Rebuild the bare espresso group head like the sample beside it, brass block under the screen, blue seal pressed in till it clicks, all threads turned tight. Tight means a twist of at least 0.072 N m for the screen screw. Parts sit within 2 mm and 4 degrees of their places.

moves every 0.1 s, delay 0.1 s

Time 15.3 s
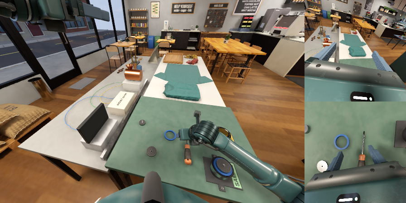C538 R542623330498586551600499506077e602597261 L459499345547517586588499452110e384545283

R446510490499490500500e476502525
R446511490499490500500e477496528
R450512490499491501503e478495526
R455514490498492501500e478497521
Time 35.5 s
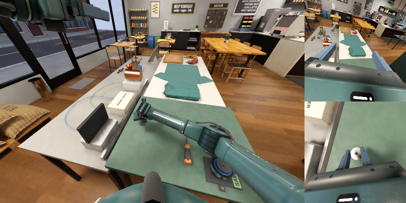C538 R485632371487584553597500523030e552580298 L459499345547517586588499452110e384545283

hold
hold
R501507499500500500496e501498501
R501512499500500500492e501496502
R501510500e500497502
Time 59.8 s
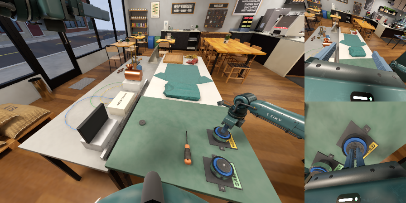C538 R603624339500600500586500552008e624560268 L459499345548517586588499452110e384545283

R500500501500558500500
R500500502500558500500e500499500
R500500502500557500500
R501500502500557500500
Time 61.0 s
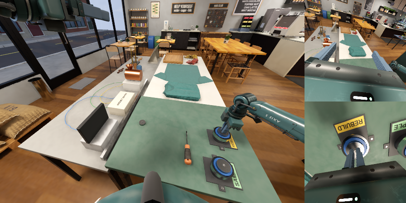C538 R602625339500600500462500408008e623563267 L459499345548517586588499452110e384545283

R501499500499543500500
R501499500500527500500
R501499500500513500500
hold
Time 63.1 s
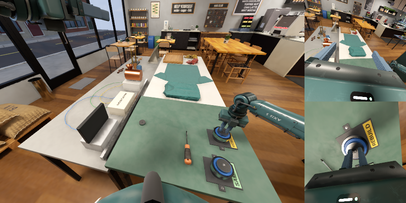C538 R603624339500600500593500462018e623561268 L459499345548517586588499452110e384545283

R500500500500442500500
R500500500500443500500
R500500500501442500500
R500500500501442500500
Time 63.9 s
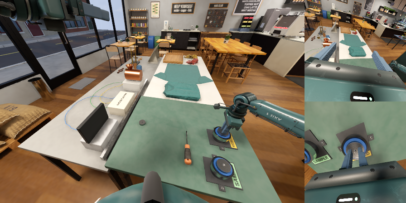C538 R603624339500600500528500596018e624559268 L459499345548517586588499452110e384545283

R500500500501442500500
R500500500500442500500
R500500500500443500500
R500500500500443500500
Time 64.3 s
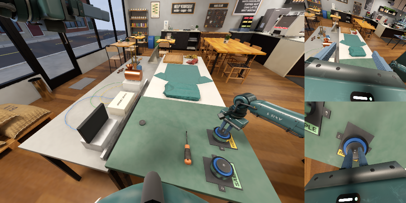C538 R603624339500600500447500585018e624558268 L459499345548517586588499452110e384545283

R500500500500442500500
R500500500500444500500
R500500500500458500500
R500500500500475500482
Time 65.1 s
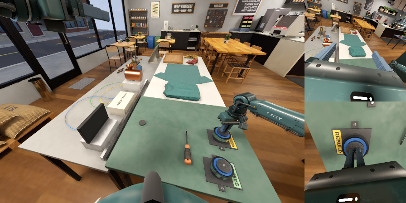C538 R603624339500600500400500506008e624557268 L459499345548517586588499452110e384545283

R500500500500556500500
R500500500500557500500
R500500500500558500500
R499500500500558500500
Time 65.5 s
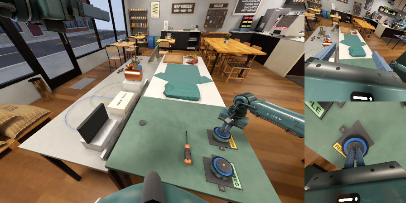C538 R603624339500600500432500573008e624558268 L459499345548517586588499452110e384545283

R499500500499558500500e500499500
R499500500499558500500
R499500501500558501500
R499500501500557500500
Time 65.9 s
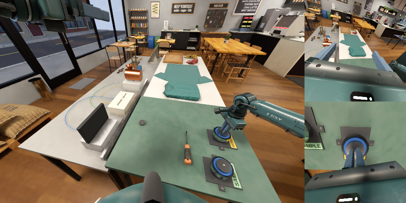C538 R603624339500600500509500600008e624558268 L459499345547517586588499452110e384545283

R499500501500557500500
R499500501500558500500
R499500501500558500500
R500500502500558500500
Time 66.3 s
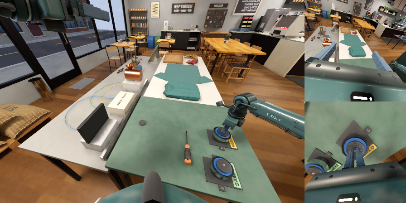C538 R603624338500600499580500560008e624560268 L459499345548517586588499452110e384545283

R500500502500558500500
R500500502500558500500
R500500502501558500500
R500500502501558500500e501499499
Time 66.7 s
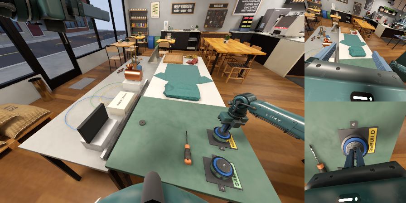C538 R603625338500600499598500481008e623561268 L459499345548517586588499452110e384545283

R501499502500557500500
R501499502500558500500
R501499502500558500500
R501499501500558499500
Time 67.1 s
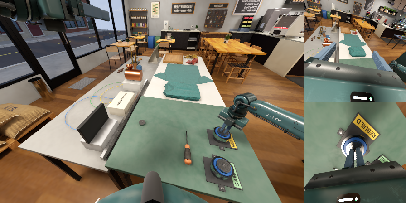C538 R602624338499600500552500414008e623561267 L459499345548517586588499452110e384545283

R501499501500558499500
R501499501500558500500
R501499501500558500500
R501499501499555500500
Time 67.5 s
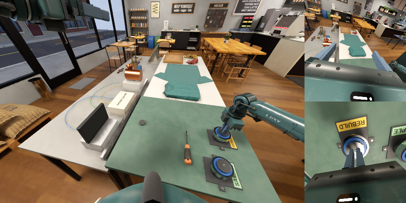C538 R602624339500600500471500404008e623563267 L459499345548517586588499452110e384545283

R501499500499542500500
R501499500500527500500
R501499500500513500500
R501499500500505500500
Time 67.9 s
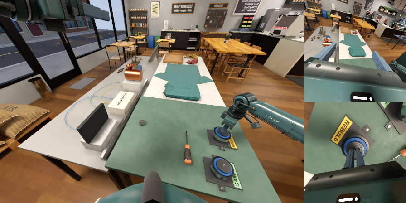C538 R602624339500600500421500439008e623564267 L459499345548517586588499452110e384545283

hold
hold
R501499500500492500510
R501499500500482500500
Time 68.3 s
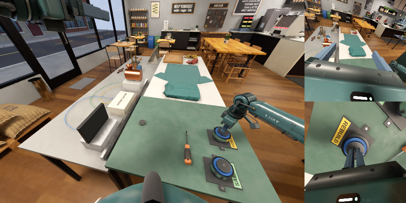C538 R602624339500600500418500443008e623564267 L459499345548517586588499452110e384545283

R500500500500466500500
R500501500500454500500
R500500500500448500500
R500500499501446500500
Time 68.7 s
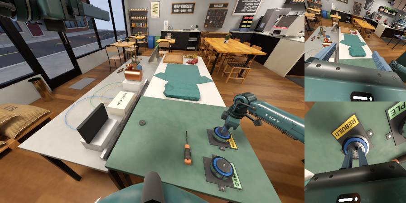C538 R603624339500600500451500413018e623563267 L459499345548517586588499452110e384545283

R500500500501446500500
R500500500500446500500e501494501
R499500500500446500500
R500500500501447500500
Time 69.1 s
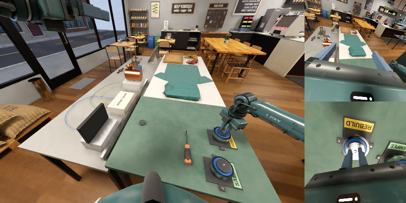C538 R603624339500600500526500403018e623562267 L459499345548517586588499452110e384545283

R500500500501447500500
R500500500500446500500
R499500500500446500500
R499500500500446500500
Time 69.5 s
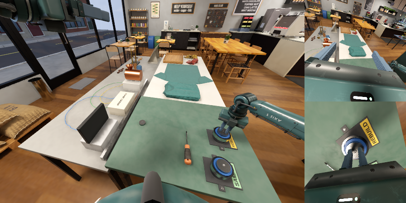C538 R603624339500600500586500449018e623561267 L459499345548517586588499452110e384545283

R500500500501446500500
R501500500501446500500
R500500500500447500500
R500500500500447500500
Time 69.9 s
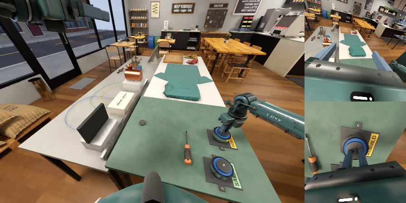C538 R603625339500600500597500525018e624560267 L459499345548517586588499452110e384545283

R500500500501446500500
R500500500501446500500
R500500500500446500500
R500500500500447500500
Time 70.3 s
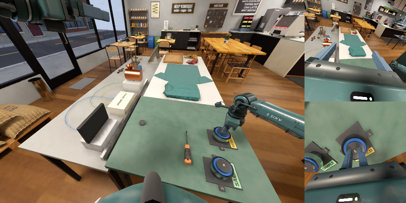C538 R603624339500600500551500586018e624559268 L459499345548517586588499452110e384545283

R500500500500447500500
R500500500500446500500
R500500500500446500500
R500500500501446500500
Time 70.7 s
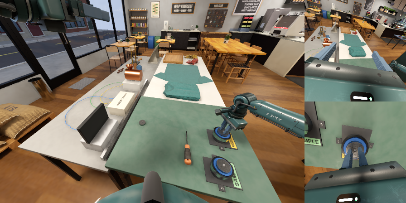C538 R603624339500600500476500597018e624559268 L459499345548517586588499452110e384545283

R500500500501446500500
R500500500500447500500
R500500500500447500500e501494501
R500500500500449500500
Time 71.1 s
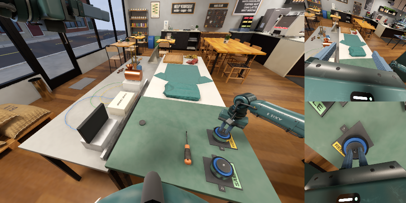C538 R603624339500600500415500553018e624558268 L459499345548517586588499452110e384545283

R500500500500460500500
R500500500500475500482
R500500500500495500500
R500500500500513500500
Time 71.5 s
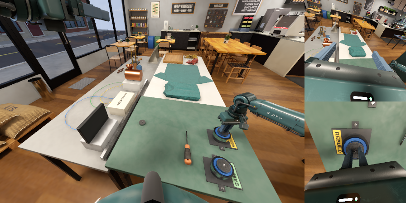C538 R603624339500600500400500498017e624557269 L459499345548517586588499452110e384545283

R500500500500533500500
R500500500500547500500
R500500500500554500500
R500500500499556500500
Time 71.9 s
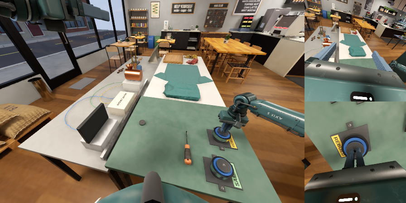C538 R603624339500600500407500537007e624557268 L459499345548517586588499452110e384545283

R500500500499556500500
R499500500500556500500
R499500500500555500500
R499500500500555500500
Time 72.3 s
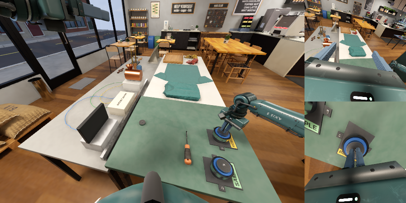C538 R603624339500600500463500593007e624558268 L459499345548517586588499452110e384545283

R499500501500556500500
R499500501500556500500
R499500501500556501500
R499500501500556501500
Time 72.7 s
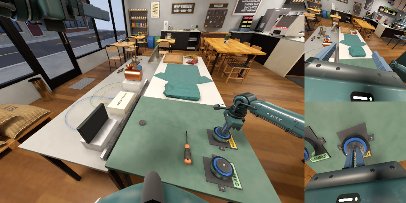C538 R603624339500600500541500591007e624559268 L459499345548517586588499452110e384545283

R499500501500556500500e500499501
R500500502500555500500
R500500502500556500500
R500500501500554500500
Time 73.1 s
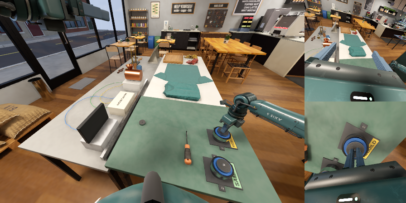C538 R603624339500600500594500533007e624559268 L459499345547517586588499452110e384545283

R500500501500542500500
R500500500500527500500
R500500500500513500500
hold
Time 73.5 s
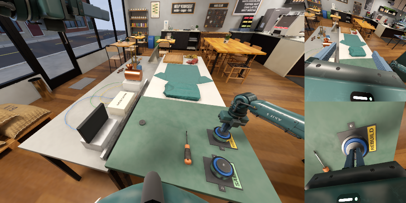C538 R603624339500600500596500474007e624560268 L459499345548517586588499452110e384545283

hold
R500500500500500500513
hold
hold
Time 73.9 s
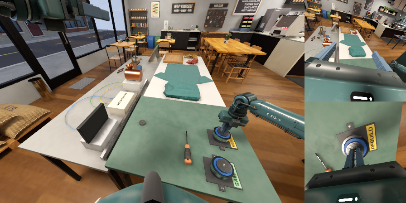C538 R603624339500600500595500470009e624560268 L459499345548517586588499452110e384545283

hold
R500499500
R499493499
R497487498500498500503
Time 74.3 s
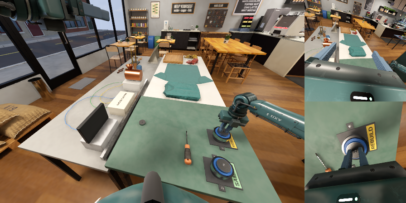C538 R603624339500600500595500470020e624560268 L459499345548517586588499452110e384545283

R492487495498489500500
R487491491496479501507
R482494488494472501500
R481496487494468500504
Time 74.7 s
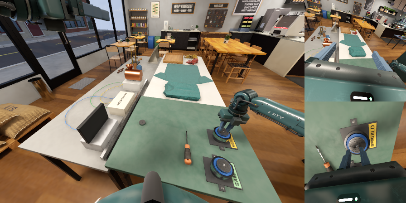C538 R599619337500600497599500485027e624559268 L459499345548517586588499452110e384545283

R480497487494467499500
R481499488494467498504
R482499488494467498500
R482500488494466497504
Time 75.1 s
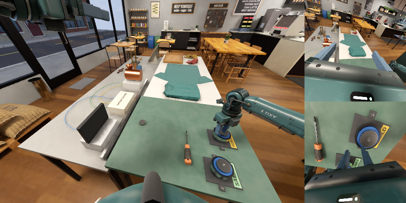C538 R591618332504599489595500532035e622559271 L459499345547517586588499452110e384545283

R481500488495466496500
R482500488495467496504
R482500489496467495500
R482501489497467495504
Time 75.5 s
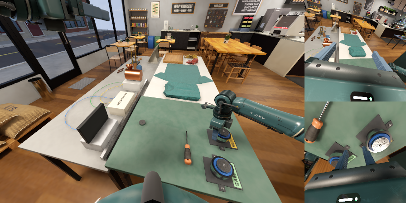C538 R583618327516598486568500573043e619560275 L459499345547517586588499452110e384545283

R482502490497467494500
R482502490498467494504
R482503491499467494500
R482503491499467494504
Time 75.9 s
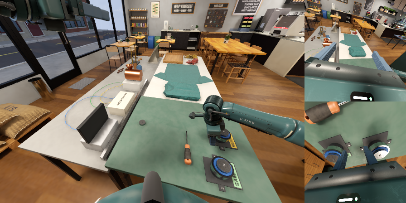C538 R576619322530595493526500597051e616561278 L459499345547517586588499452110e384545283

R481503492500467494500
R481503492501467494504e493498508
R480504492502467494500
R480504492503467494500
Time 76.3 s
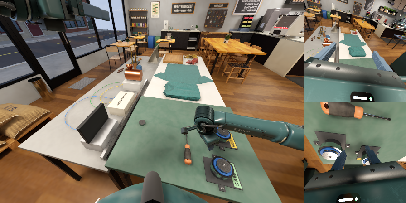C538 R568620319538592509477500597059e614561281 L459499345548517586588499452110e384545283

R479505493503467495500
R479505493504467495500
R479506493505467496500
R479507493505468496500
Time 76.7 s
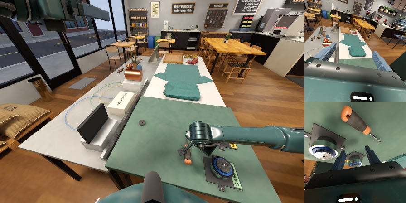C538 R559622316536588532434500575059e611562283 L459499345548517586588499452110e384545283

R480508494505470497500
R482508494504473498500
R486509495504478499500
R489509496503484499500
